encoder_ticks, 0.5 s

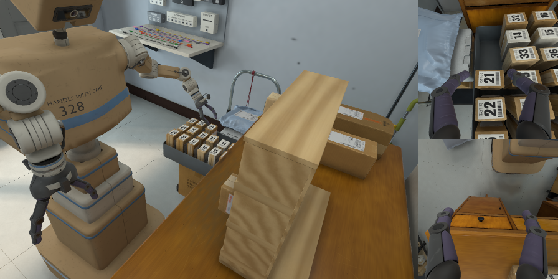R joints 125 42 -105 120 -84 22 76, 349 -279 406, 0 0 -100, 0 100 0, 126, tips 0 -74 146, 0 74 147. L joints -37 43 53 72 -57 7 117, 232 662 171, 70 -1 -72, -2 -100 -1, 72, tips 0 45 146, 0 -44 146. Torso joints 360. Base. Camera 786 -456 915, -36 73 -58, 86 50 8
3473,2529,848,3415,1095,2304,2913,126,0,-74,146,0,74,147,1630,2535,2649,2871,1403,2122,3382,72,0,45,146,0,-44,146,360,0,0,2048

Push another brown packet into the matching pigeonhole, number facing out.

3473,2529,848,3415,1095,2304,2913,126,0,-74,146,0,74,147,1721,2559,2519,2696,1452,2192,3277,80,0,49,146,0,-48,146,360,0,0,2048
